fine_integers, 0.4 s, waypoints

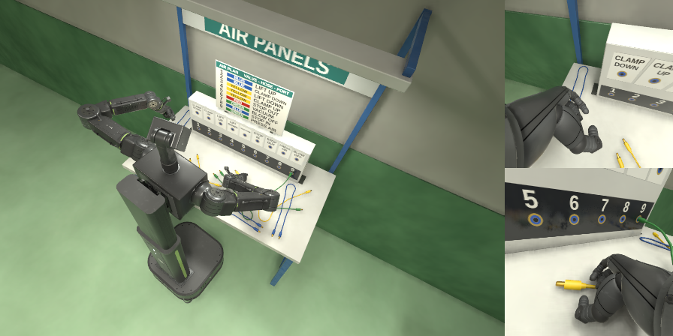R 466 -73 802, 33 43 -84, 80 -61 0, 18, tips 14 18 92, 14 61 91, 5 37 59, -8 34 55, -18 32 49. L 405 373 1052, 10 -61 -78, -64 -64 42, 14, tips 14 -21 90, 14 -58 92, 5 -37 62, -8 -34 55, -18 -33 50. Base. Camera -328 -570 2212, 52 27 -81, 58 -81 10
46618,-7267,80204,-25005,-12388,-7428,1766,1391,1833,9171,1382,6056,9123,540,3661,5944,-799,3356,5469,-1778,3244,4924,40455,37255,105171,23805,-8259,4187,1362,1410,-2105,9046,1407,-5795,9179,546,-3659,6210,-835,-3380,5531,-1800,-3256,5026,0,0,0

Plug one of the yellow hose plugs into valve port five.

46676,-7274,80661,-24962,-12390,-7447,1677,1373,1829,9053,1350,5993,9200,540,3661,6237,-852,3377,5775,-1784,3251,4982,40505,37254,105158,23812,-8262,4186,1394,1417,-2048,9005,1375,-5827,9195,544,-3653,6134,-841,-3397,5574,-1739,-3268,5007,7,-12,-1
